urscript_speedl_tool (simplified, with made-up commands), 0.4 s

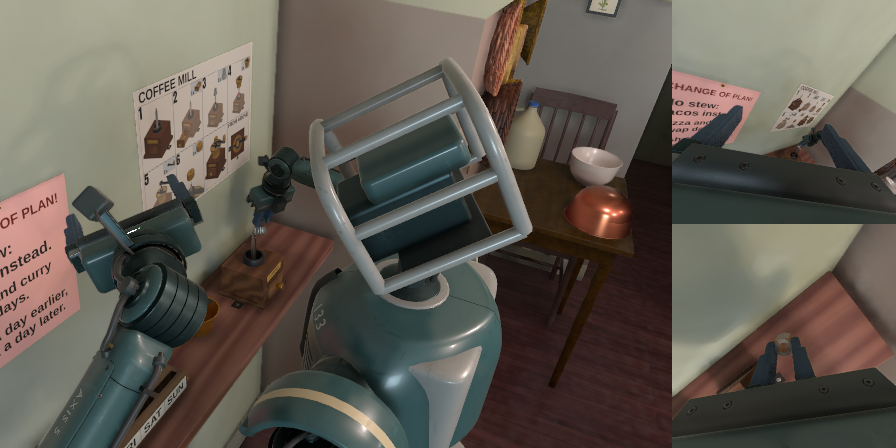R -112 796 1262, -25 93 26, 73 1 68, 21. L -211 363 581, -44 7 90, 85 -29 44, 110. Base. Camera 901, 6 53 85, 99 -10 0

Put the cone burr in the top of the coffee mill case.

right: speedl(in_tool([-0.054, -0.126, -0.240, 0.11, 0.03, -0.28]), a=5)
right: rq_move(235)
left: speedl(in_tool([0.000, 0.000, 0.000, 0.00, 0.00, 0.00]), a=5)
left: rq_move(0)
set_base([0.000, 0.000, 0.000])
